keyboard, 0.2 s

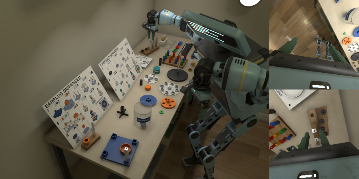R 149 900 1831, 1 100 0, -73 0 68, 34. L 272 692 723, 0 100 1, -24 -1 97, 110. Base. Camera 1048, 0 63 78, 100 -1 0

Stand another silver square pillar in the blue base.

R> a1 f19
